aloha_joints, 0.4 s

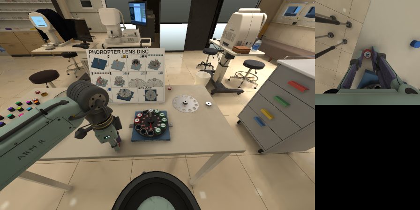R joints -110 103 63 140 -119 -97 33, 444 162 24, 0 0 -100, 92 39 0, 22. Torso joints 550. Base. Camera 238 -2 434, 72 -2 -69, -3 -100 0
[-1.927, 1.790, 1.105, 2.447, -2.069, -1.689, 0.569, 0.18, 0.550, 0.000, 0.000, 0.000]

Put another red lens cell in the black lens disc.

[-1.927, 1.790, 1.105, 2.447, -2.069, -1.689, 0.569, 0.10, 0.550, 0.000, 0.000, 0.000]
